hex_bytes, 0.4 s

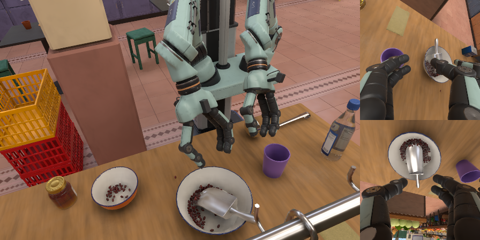R 45 476 429, 26 89 -37, 79 2 62, 60, tips 0 -42 176, 15 41 178, -15 40 178. L 201 489 521, -4 70 -72, -74 -50 -45, 50, tips 0 37 176, 15 -35 178, -15 -35 178. Camera 683, -5 64 77, 100 9 0

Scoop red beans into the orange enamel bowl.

done
